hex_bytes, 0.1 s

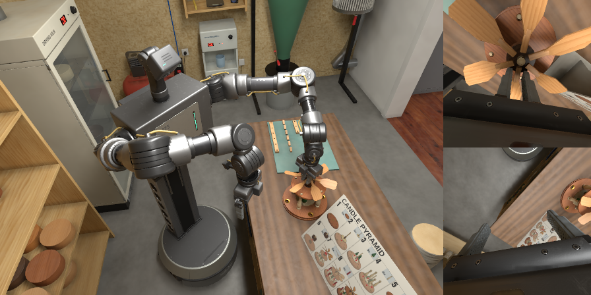R 28 798 530, 0 100 0, 48 0 87, 110. L 302 1017 780, -1 100 0, 56 1 -83, 19. Base. Camera 1219, -6 71 71, 100 8 0

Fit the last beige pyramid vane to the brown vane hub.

800800800800800800000800800800800800800C87800800800
